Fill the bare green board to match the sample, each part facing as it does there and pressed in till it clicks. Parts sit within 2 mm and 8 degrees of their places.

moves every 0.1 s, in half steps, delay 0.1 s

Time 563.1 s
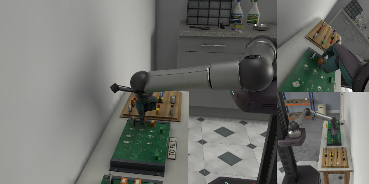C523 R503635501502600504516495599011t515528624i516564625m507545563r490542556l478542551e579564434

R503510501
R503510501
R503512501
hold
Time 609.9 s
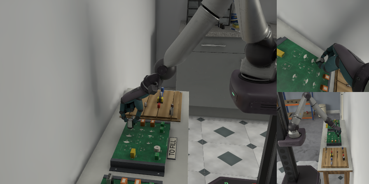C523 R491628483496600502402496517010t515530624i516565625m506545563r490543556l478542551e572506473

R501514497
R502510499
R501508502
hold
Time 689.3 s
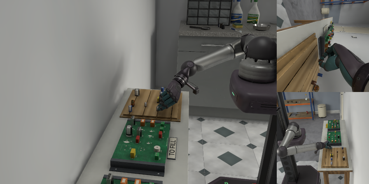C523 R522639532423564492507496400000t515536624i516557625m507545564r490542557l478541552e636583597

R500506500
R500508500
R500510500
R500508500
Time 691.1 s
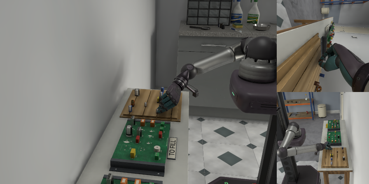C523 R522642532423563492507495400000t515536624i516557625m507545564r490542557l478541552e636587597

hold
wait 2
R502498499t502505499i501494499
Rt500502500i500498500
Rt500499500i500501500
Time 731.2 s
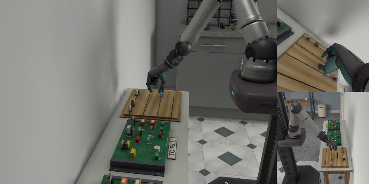C523 R520628560498600501401498516014t515527624i516567625m506543574r490540566l478539560e593502563

R549502638
R547508632
R540516618
R530524585
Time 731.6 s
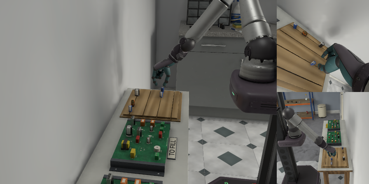C523 R527629582497600500401497516014t515527624i516567625m506543574r490540566l478539560e609508574

R520528552
R511524526
hold
hold
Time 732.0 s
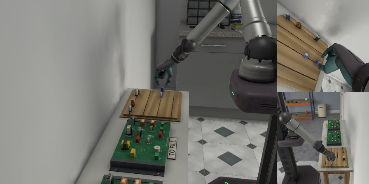C523 R530633591496600500401497516014t515527624i516567625m506543574r490540566l478539560e615514581

R502502499
hold
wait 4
R500498496
hold
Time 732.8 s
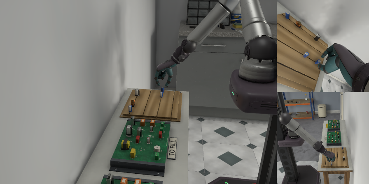C523 R530633591496600500401497516014t515527624i516567625m506543574r490540566l478539560e615515581

hold
hold
R501500497
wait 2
R499508498500498500500
R499516498500496500500
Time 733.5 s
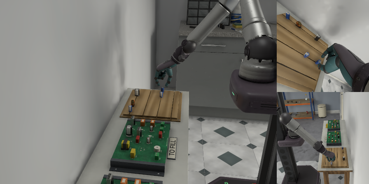C523 R530633591496600500401497516014t515527624i516567625m506543574r490540566l478539560e615515581

R499522498
R502524499t500504500i500497500
R502518499
R502514499t500504500i500497500
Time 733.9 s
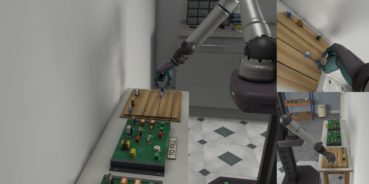C523 R530637591497600500401497514012t515527624i516566625m506543574r490540566l478539560e615518583

Rt500503500i500497500
Rt500503500i500497500
Rt500503500i500497500
Rt500503500i500496500
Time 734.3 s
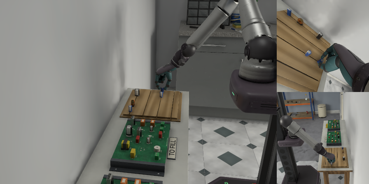C523 R530638591497600500401497514006t515532624i516562625m506543574r490540566l478539560e614519584

Rt500499500i499500500
Rt500504499i500496499m500500499
R501492497t500510497i501491497m500500497r500500497l501501498
R501480497t501514496i502487496
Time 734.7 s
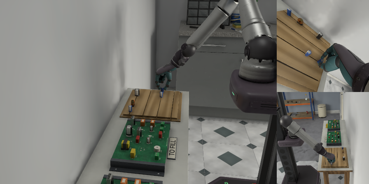C523 R530638591497600500401497514005t515533624i515561625m506544574r490540566l478539560e614519584

R499456498t501513496m500500497r500500497l501501497
R498426494t501514496i502487496m500500497r500500497
R490414472i502486495m500500497l500500498
R478422433t501514495m500500497r500500497l500500498
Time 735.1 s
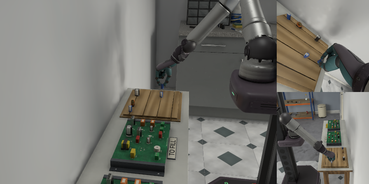C523 R530633591496600500401496514002t515534624i516560625m506544570r490540562l479540556e615515581

R464446398m500500497r500500497l500500498
R455470376t502515495m500500497l500501498
R451486367500502500500m500500497r500501498l500501498
R449494363e408462429
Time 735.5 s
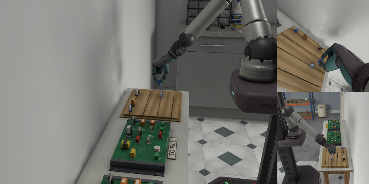C523 R524623575497600500401497514002t515535624i516560625m506544566r491540559l479540553e610504570

R449496363t501514495m500501498r499501498l500501498e406468425
R449498363501502502500e408474418
R451498362e409478411
R450498360m500500499r500502499e413482405
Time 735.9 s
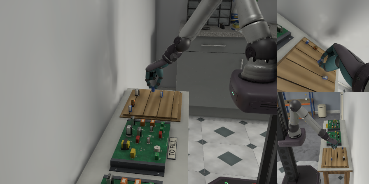C523 R515622553496600500401496515003t515535624i516560625m506545564r490541556l478542551e594498558

R449498363500502500500e418486401
R449498363e425492397
R449498363503502501500e431496397
R450498360
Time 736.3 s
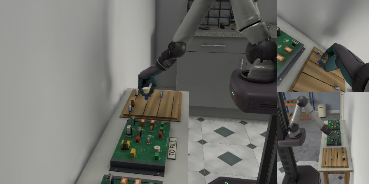C523 R507622531496600500401496516003t515535624i516560625m507545563r490543556l478542551e581496543

R452498359501502502500
R450500360
R452506364
R453518372500502500500
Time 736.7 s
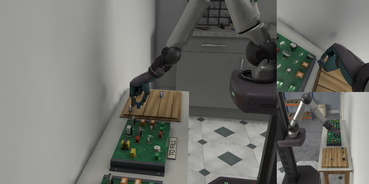C523 R498622509495600501402495517003t515535624i516560625m507545563r490543556l478542551e571496526

R464534396e439540450
R478544433
R489544465
R496534486
